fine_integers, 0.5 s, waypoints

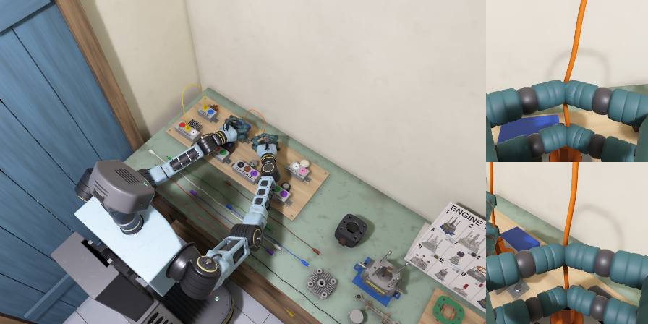R 718 32 102, 69 69 -21, 71 -71 0, 0, tips 19 -7 109, 19 5 109, -19 6 110, -19 -6 109. L 721 139 103, 97 -13 -20, -13 -99 0, 0, tips 19 4 110, 19 -7 110, -19 -5 110, -19 4 110. Base. Camera -44 -521 1408, 39 35 -85, 63 -78 -3
71773,3204,10186,-19660,-8124,-15926,0,1857,-718,10851,1857,511,10880,-1857,556,10985,-1857,-621,10898,72075,13936,10347,23677,-1592,19265,0,1857,356,10953,1857,-661,10969,-1857,-511,11009,-1857,442,10975,0,0,0

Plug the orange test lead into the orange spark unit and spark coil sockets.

71858,3303,10579,-19644,-8104,-15920,0,1857,-508,10689,1857,10,10577,-1857,-88,10568,-1857,69,10515,72278,13926,10729,23716,-1561,19207,0,1857,-1470,8817,1857,1831,7774,-1857,2037,7583,-1857,-2051,7697,10,-7,0
